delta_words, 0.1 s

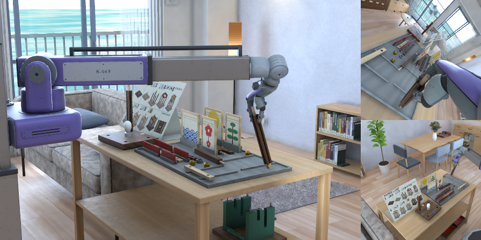R 276 404 1919, 9 99 6, -52 0 86, 18, tips 16 30 121, 23 63 123, 7 64 123, -8 30 69, -17 31 61. Base. Camera 1399, 0 21 98, 100 1 0

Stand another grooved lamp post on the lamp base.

R left 5 up 32 near 2 tipaway 0 close 15t500505498i500497499m500497499r500500498l501500501 B500500500
